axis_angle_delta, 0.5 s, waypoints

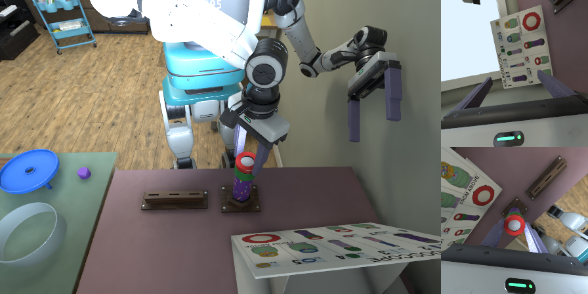R 480 15 942, 0 0 -100, -92 -40 0, 57. L 505 307 1020, 84 -38 -39, -38 11 -92, 128. Base. Camera 786 -145 1386, -62 18 -76, 24 97 3

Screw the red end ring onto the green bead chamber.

right position: 0.0 0.0 0.0; rotation: 0.00 0.00 -1.00 25.9; gripper: 6.9
left position: 0.0 0.0 0.0
base: 0.0 0.0 0.0
